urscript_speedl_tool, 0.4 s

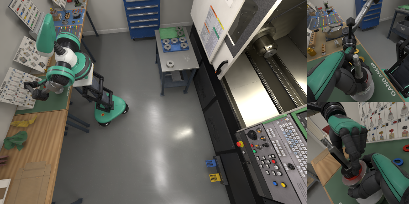R -1193 1284 808, 42 37 -83, -89 0 -45, 70, tips 15 6 124, 21 90 125, 4 91 126, -13 91 122, -27 88 110. L -1195 1237 813, 51 86 1, 1 0 -100, 28, tips 16 -16 124, 15 -75 125, 7 -45 63, -10 -42 56, -22 -42 51. Base. Camera 1361, -2 90 43, 100 2 0

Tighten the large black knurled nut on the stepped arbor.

speedl(in_tool([0.000, 0.000, 0.000, 0.00, 0.00, 0.00]), a=5) # right
rq_move(110) # right
set_thumb([0.000, 0.000, 0.000]) # right
set_index([0.000, 0.000, 0.000]) # right
set_middle([0.000, 0.000, 0.000]) # right
set_ring([0.000, 0.000, 0.000]) # right
set_little([0.000, 0.000, 0.000]) # right
speedl(in_tool([0.002, 0.000, -0.002, -0.42, 0.01, 0.75]), a=5) # left
rq_move(218) # left
set_thumb([0.000, 0.000, 0.000]) # left
set_index([0.000, 0.000, 0.000]) # left
set_middle([0.000, 0.000, 0.000]) # left
set_ring([0.000, 0.000, 0.000]) # left
set_little([0.000, 0.000, 0.000]) # left
set_base([0.000, 0.000, 0.000])
